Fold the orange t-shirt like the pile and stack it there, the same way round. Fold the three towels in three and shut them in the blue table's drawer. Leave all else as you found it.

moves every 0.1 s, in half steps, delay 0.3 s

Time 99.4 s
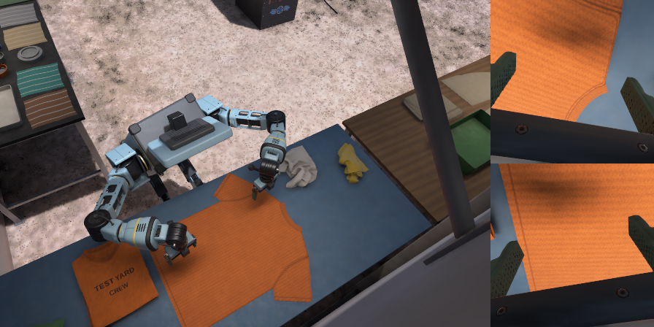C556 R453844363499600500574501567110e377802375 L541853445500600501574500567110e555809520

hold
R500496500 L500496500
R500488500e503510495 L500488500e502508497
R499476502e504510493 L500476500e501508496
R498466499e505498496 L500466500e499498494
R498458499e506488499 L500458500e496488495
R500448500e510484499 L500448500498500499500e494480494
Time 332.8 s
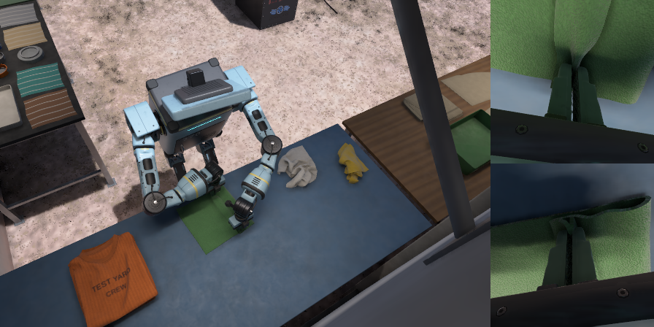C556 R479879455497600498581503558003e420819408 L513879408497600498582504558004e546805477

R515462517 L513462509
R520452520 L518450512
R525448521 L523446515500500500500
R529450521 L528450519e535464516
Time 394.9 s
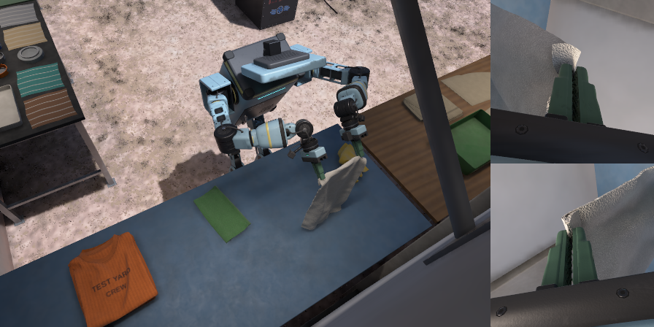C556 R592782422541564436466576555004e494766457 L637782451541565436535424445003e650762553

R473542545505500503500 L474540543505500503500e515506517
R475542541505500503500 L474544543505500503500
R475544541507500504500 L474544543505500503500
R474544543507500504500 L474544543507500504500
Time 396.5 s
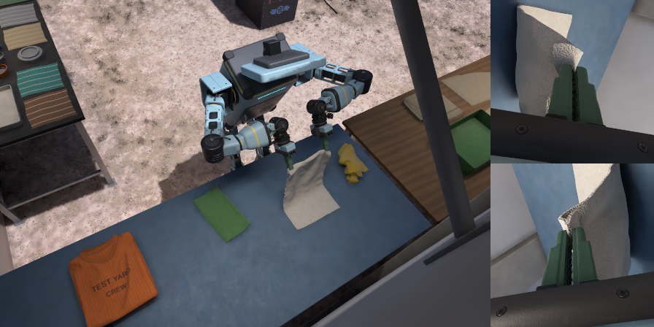C556 R569818458535577446459564565004e481778454 L614818487534577446541437435003e659774561

R485524526503500502500 L485524523504500501500
R491512513503500502500 L491512513502500501500
L497504505
L500500500502500501500
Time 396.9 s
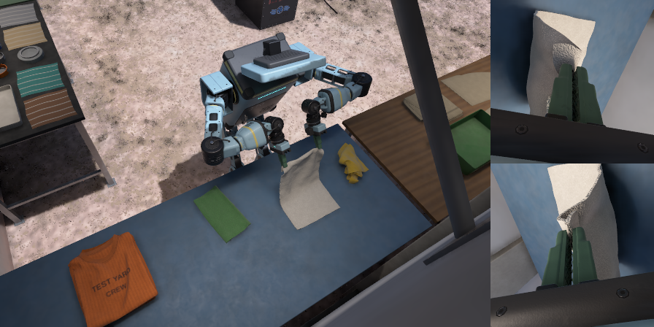C556 R564826466533580449457560567004e480782453 L609826495532580450543440432003e659777561

hold
hold
R500500500502500501500
R499502502 L499500502
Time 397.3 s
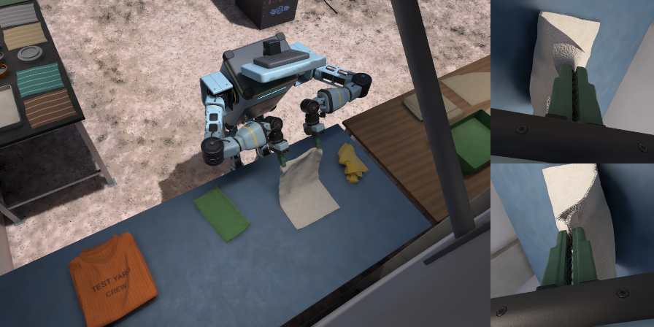C556 R563827467532581450457559568004e480783453 L609827496531581450543441432003e659778561

R492504512505500503500 L492504512503500502500
R485510526508500505500 L485510526508500505500
R475516541512500508500 L475516541513500509500
R468520553517500511500e504500501 L468520553517500511500e498502496
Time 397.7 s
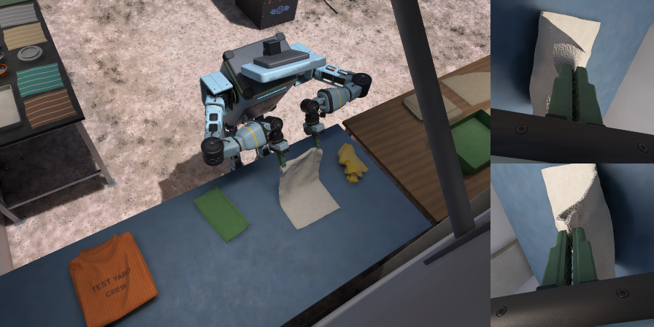C556 R563827468532581451457558569004e480783453 L608827496531581451543442431003e659778561

R464520558520500513500e504498501 L464520558517500511500
R464520558520500513500 L464520558519500510500
R465520561521500512500 L464520558521500512500
R466520559523500513500 L465520556522500514500
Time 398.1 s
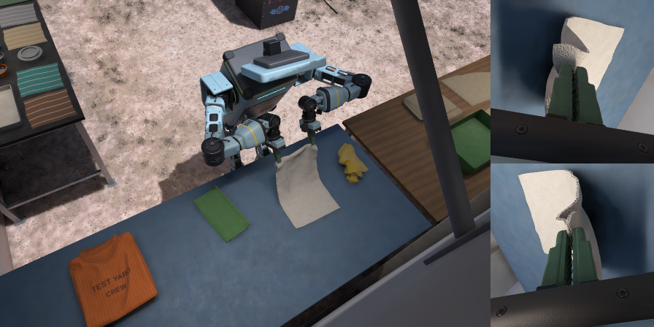C556 R557830477526587459453549574004e481783453 L602830506526588459547452426003e659779560

R472514546518500512500 L471516548518500512500
R481512533513500509500 L478512533513500509500
R489506517 L489506517
R496502507503500502500
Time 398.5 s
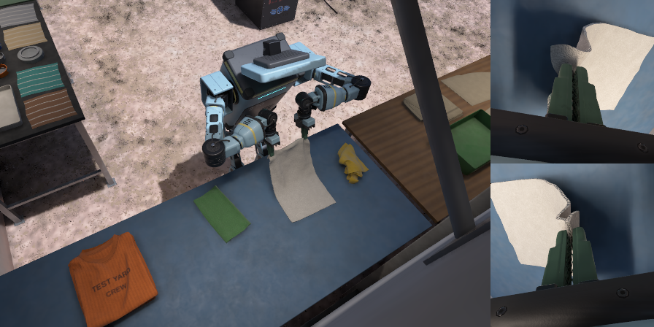C556 R549834490518595473449533580004e482785453 L595834518517595473551468420003e658781559

hold
L500500500
hold
R501504498502500501500 L500502500503500499500
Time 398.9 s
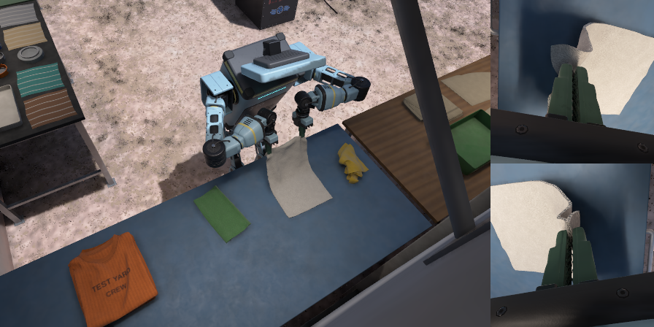C556 R547835493515596477448527581004e482786453 L592835521514596476551472419003e658782559

R498514499505502503500 L501514498506502502500
R497526501510504507500 L502526497510504507500
R497540501516506508500 L503540495515506510500
R498548499521508512500 L505548492519506510500
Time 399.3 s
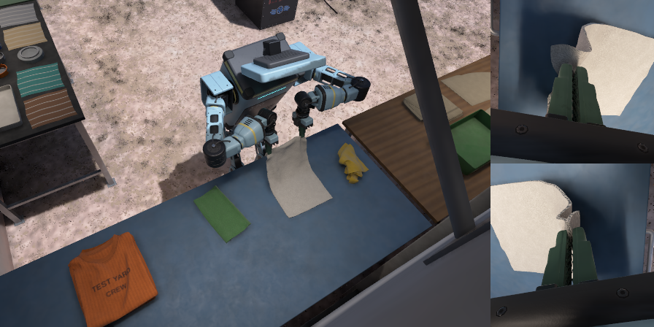C556 R547836493514596478448527581004e482786453 L592836521515596478551473418003e658782558

R499550497523508513500 L508550488523506513500
R502548494526506512500e489524502 L509546487524506514500
R504544491526504512500 L511544483524504514500
R506540487527502513500 L513540477524502514500
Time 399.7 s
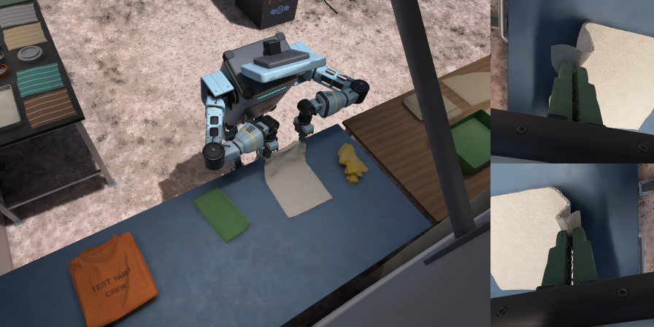C556 R547846493505600491451510587004e481793453 L594846520505600492549490413003e659790560

R508538484527500513500 L514538476526500515500
R509536479526500512500 L515536474524500514500
R511532476524500514500 L516534472524500514500
R512530474524500514500 L517532470526500512500
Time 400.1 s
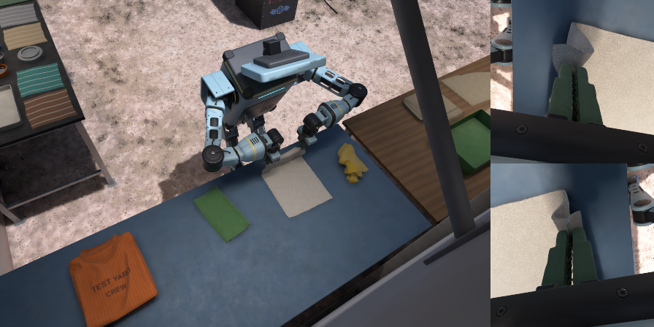C556 R548855490495599511453488587004e480798454 L596855515494599511547512413003e658797560

R513530473524500514500 L518528469524500511500
R513530473524500511500 L518528469523500513500e474514471
R513528473524500511500 L519528467521500512500
R513528473523500513500 L516530468522500510500
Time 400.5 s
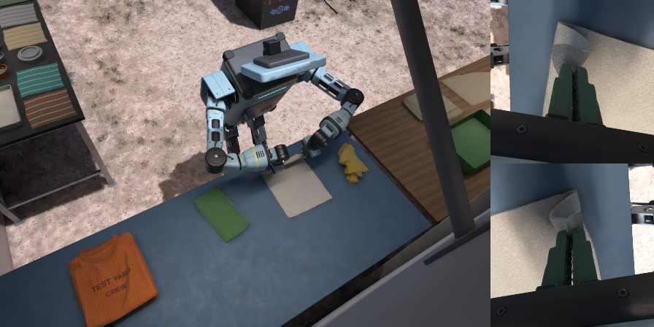C556 R551862485486595527455470584004e482802455 L599862510485595527545531416003e655801556

R513532473523500513500 L515532469522500510500
R512532474519498510500 L516530472519500510500
R508526481514500507500 L512526479516500508500
R505518489510500507500 L506518487511500505500
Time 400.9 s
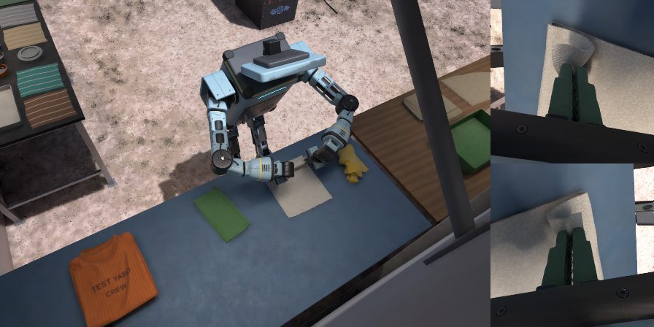C556 R554868479477587543459451577004e489807456 L603868503477587543541549423003e648805549

R502508494 L503508495
hold
hold
hold
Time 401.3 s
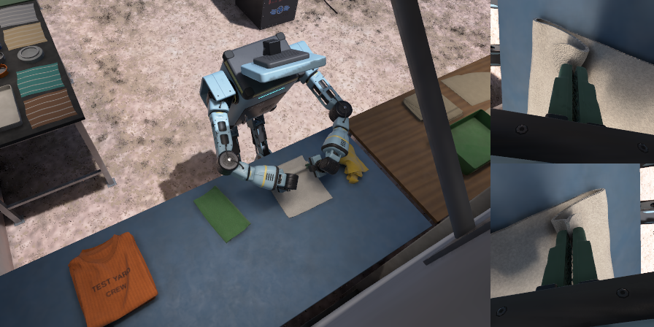C556 R556873476472581552462441571004e496811458 L605873499472581552538559429003e640809543

R501506496 L503508495
R503512492 L505514492
R503510495
R501504498 L503502499
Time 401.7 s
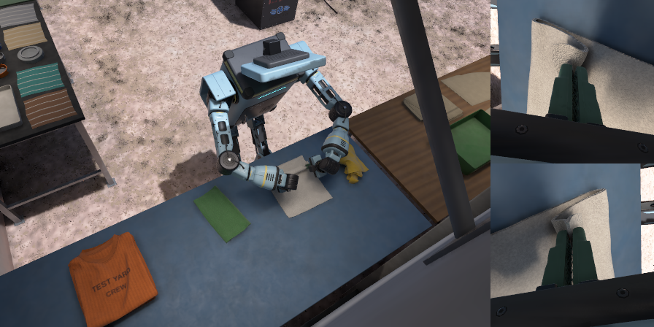C556 R556873475472581551462442571004e496811458 L605873499472581552538559429003e640809543

hold
hold
R498500499500500500520 L500500500500500500521
hold
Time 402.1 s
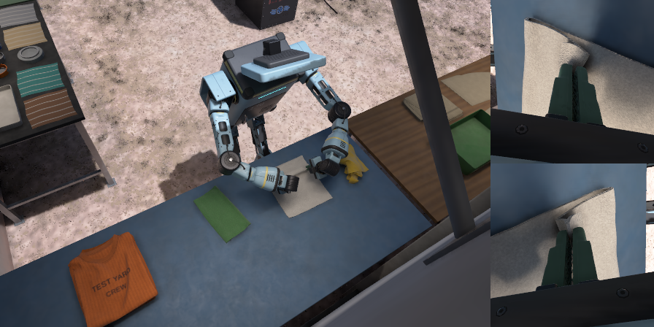C556 R556875474472581551462442571004e497812459 L606875498472581552538559429003e639810542

hold
L500500500
hold
hold
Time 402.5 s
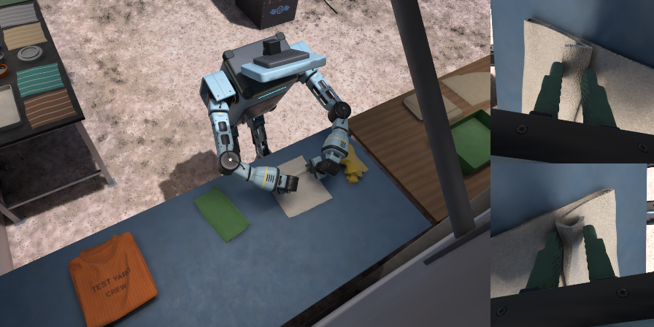C556 R556875474472581551462442572024e497812459 L606875498472581552538559429024e639810542

R507500490498500499500 L505500489498500499500
R513498477497500498500 L513498477495500497500
R520494465492500495500 L519494464492500495500
R524492456487500494500e517478497 L521492457487500494500
R526484453484500492500 L521486457484500492500
